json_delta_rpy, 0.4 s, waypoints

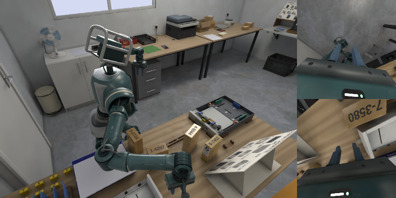R 192 -662 928, -1 0 -100, -100 5 1, 36. L 297 314 966, 0 0 -100, 76 -65 0, 35. Base. Camera -13 -940 1673, 23 76 -61, 95 -30 -2

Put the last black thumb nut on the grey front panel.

{"right": {"position": {"x": -8.2, "y": -75.3, "z": -0.7}}, "left": {"position": {"x": -0.1, "y": 0.0, "z": 0.3}, "rotation": {"roll": 0.3, "pitch": 0.1, "yaw": 0.0}}, "base": {"forward": -0.2, "left": -0.4, "turn_left": 0.0}}
